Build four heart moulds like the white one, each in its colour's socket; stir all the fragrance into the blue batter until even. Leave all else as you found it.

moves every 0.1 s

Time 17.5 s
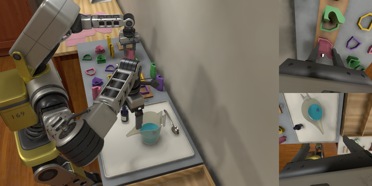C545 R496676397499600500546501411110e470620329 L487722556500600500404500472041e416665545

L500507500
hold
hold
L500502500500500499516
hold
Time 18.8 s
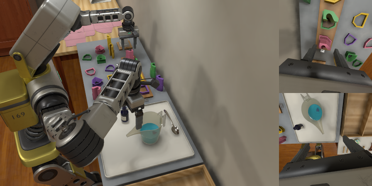C545 R496676397499600500546501411110e470620329 L486709557501600500402501479057e416661545

L474480517500535501503
L468491522500543500500
L467497522500544500500e471498511
L467502522500544500500e471498509
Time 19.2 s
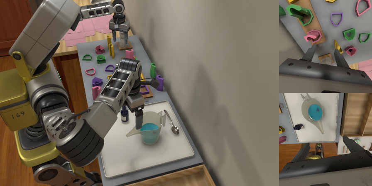C545 R496676397499600500546501411110e471620329 L474705565501600500405501532060e404659550

L469505521500544500500
L470509520500541500500
L474512518500536500503
L484516511500523501500
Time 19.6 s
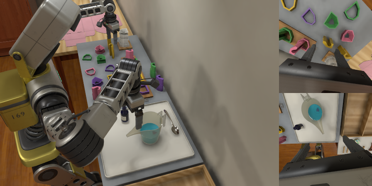C545 R496676397499600500546501411110e470620329 L460710574501600499444501583063e392661552

L494515504500510500500
L499509501
hold
L500500500
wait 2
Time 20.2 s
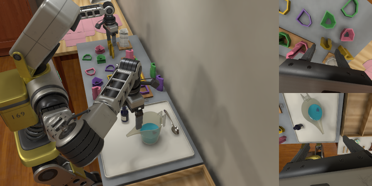C545 R496676397499600500546501411110e470620329 L460713575501600499448501586063e391662552

hold
L500506500501500501500
L500513499
L500521499
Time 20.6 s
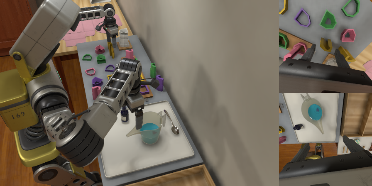C545 R496676397499600500546501411110e470620329 L460716575500600500448500586063e391663552

L499524500
L499521500
L500515500500500500460
L500508500500500500460
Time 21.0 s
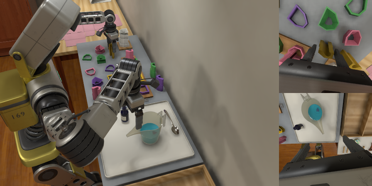C545 R496676397499600500546501411110e470620329 L459725574500600500448500585059e391666552

L500502500500500500460
L500500500500500500490
L500499500500500500490
L500494500500500500490
L500485500
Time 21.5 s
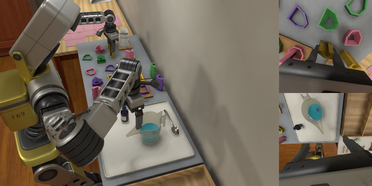C545 R496676397499600500546501411110e470620329 L459725574500600500448500586041e391666552

L501472500e501487501
L501461499500501500500
L503455495500504500500
L507455489500508500500
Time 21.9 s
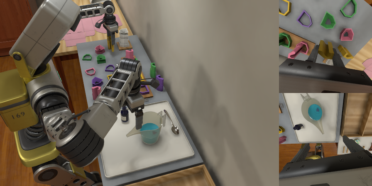C545 R496676397499600500546501411110e470620329 L460709574500600500450500587041e391661552

L513462480500517501500
L520471470500525500500
L525484462500531500500
L527495457500535500500e522495495
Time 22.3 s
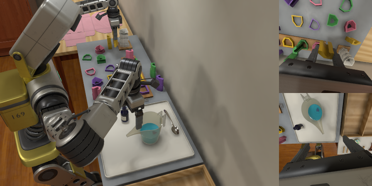C545 R496676397499600500546501411110e470620329 L467696564500600500476500597041e398657551

L528500456500537501500e524497493
L529500456500537500500e528497491
L529500456499537500500e529498489
L529499456499537500500
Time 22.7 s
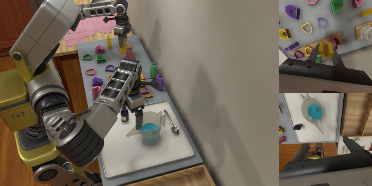C545 R496676397499600500546501411110e470620329 L481696542500600500538500592041e411655547

L528499456500537500500
L528499456500537500500
L528501457500536500500
L527506459500534500500
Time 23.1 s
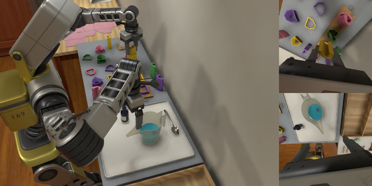C545 R496676397499600500546501411110e470620329 L494696523499600501582500558041e425655540

L521517467499528500500e522503483
L515527477499520500500
L508533488500511499500
L503534495500504499500
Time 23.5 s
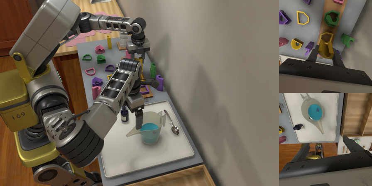C545 R496676397499600500546501411110e470620329 L501706513499600500596500529041e433659534

L501527499
L500518500500500500500
L500509500
hold
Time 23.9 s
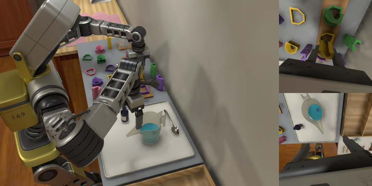C545 R496676397499600500546501411110e470620329 L501715512500600500596500529041e433663534

hold
L499504501
L499508501
L499512500
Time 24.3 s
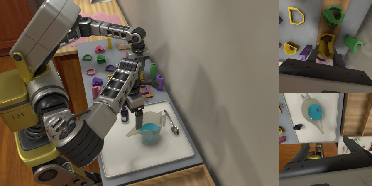C545 R496676397499600500546501411110e470620329 L501717512500600500596500529041e432664534

L500512500
L500512500
L500510500
L500506500
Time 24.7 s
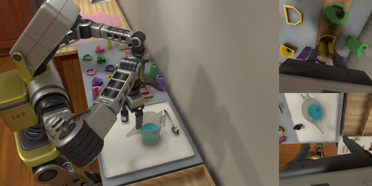C545 R496676397499600500546501411110e470620329 L501722512500600500596500529041e432667534

L500502500
hold
hold
L500501500500500500516
hold
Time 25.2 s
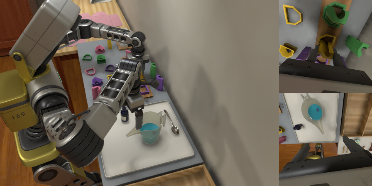C545 R496676397499600500546501411110e470620329 L501722512500600500596500529057e432667535

hold
hold
L500496500
L500490500
L500480500
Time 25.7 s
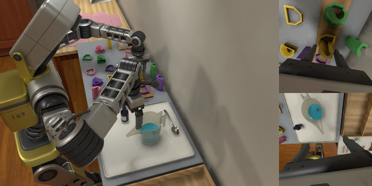C545 R496676397499600500546501411110e470620329 L501721512500600500596500529057e432666535

L499469499
L490467494500503500500e494483505
L475475485500507500500e485486512
L464485478500510500503e482493514
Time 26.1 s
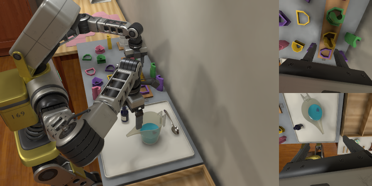C545 R496676397499600500546501411110e471619329 L496708509501600500597499524057e429660537

L459492475499511500500e481499514
L457496474499512501500e481500513
L456498474500512501500e483499511
L456500474500512501500e488500507
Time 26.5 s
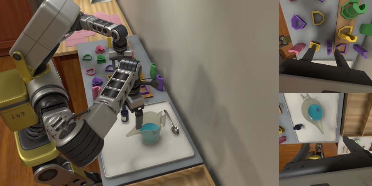C545 R496676397499600500546501411110e470620329 L480706499501600500600499509060e421659542

L457501473500511501500e490502506
L458502473499511501503e491502506
L459503475499511501500e494501503
L462506477500511500500e496501503
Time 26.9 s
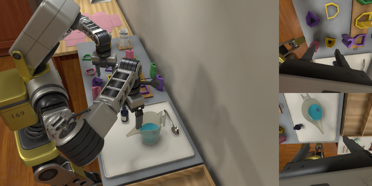C545 R496676397499600500546501411110e471620329 L459706486501600500599499490063e417659545

L465511479500510500500
L475513484499507501500
L488514492
L496511497
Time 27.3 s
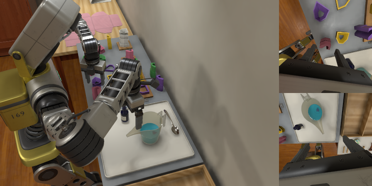C545 R496676397499600500546501411110e471620329 L449711480500600500598500479063e417662545

hold
L500501500
hold
hold
hold
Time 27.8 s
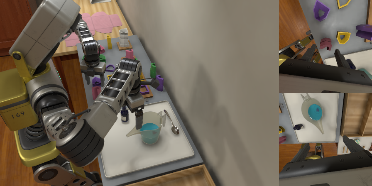C545 R496676397499600500546501411110e471620329 L448713479500600499598500480063e417663545

L501506500
L501513499501500500500
L501521499
L500526499
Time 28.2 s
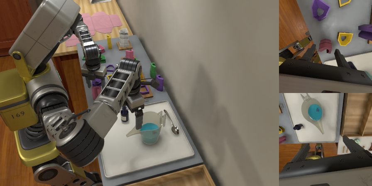C545 R496676397499600500546501411110e471620329 L449718479500600500598500480063e418666544

L500522500
L500515500
L500508500
hold
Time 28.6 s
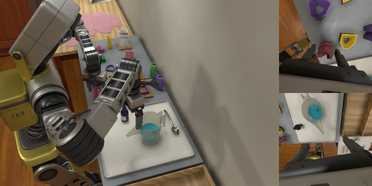C545 R496676397499600500546501411110e471620329 L449725479500600500598500480063e418670544

hold
L500499500500500499460
L500499500500500499460
L500500500500500500460
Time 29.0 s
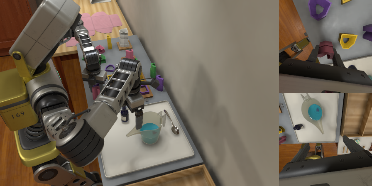C545 R496676397499600500546501411110e471620329 L449725479501600500598499480041e417670544

L500500500500500500490
L500499500500500500490
L500493500500500500490
L500485500
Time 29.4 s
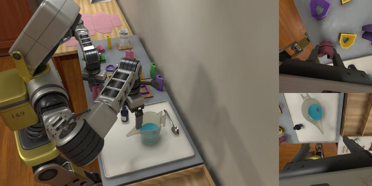C545 R496676397499600500546501411110e471620329 L449723479501600500598499480041e417669544

L501472502
L502460504
L504455509500499501500
L506455516500497501500e490473504
